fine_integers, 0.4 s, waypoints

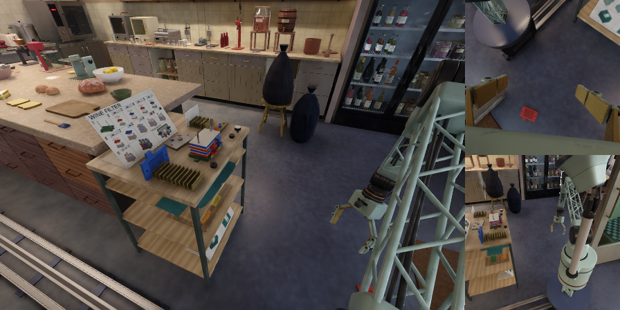R 428 -506 552, -16 36 -92, 98 -3 -18, 176. Base. Head -16 37. Camera 64 185 1465, 77 -23 -60, -28 -96 0
42816,-50617,55165,-20062,-18893,-1883,17589,0,0,0,-2860,6427

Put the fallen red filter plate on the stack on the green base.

37955,-58048,42324,-21313,-18792,-1556,17584,7,7,4,-2839,6435
